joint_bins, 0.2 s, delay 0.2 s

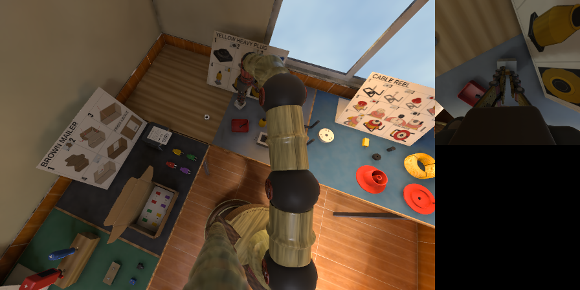R joints -44 59 8 62 0 51 -43, 583 538 847, 0 0 -100, 100 -5 0, 9. Torso joints 256. Base. Camera 21 237 1720, 27 23 -93, 66 -75 0

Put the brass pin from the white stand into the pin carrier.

128 122 127 130 128 133 128 0 128 128 128 128
